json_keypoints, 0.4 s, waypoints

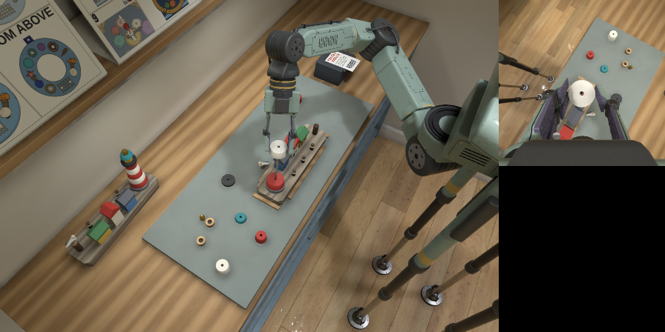R 576 202 239, -24 42 -87, 87 50 0, 46. Base. Camera 320 730 977, 32 -48 -82, -84 -54 -1
{"arm": {"points": [605.3, 151.2, 343.9, 547.9, 185.2, 238.9, 604.8, 218.2, 239.1]}, "base": [0.0, 0.0, 0.000]}

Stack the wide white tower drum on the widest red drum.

{"arm": {"points": [604.6, 152.2, 335.7, 551.4, 188.6, 230.7, 599.8, 216.6, 230.8]}, "base": [-0.1, 0.1, 0.000]}
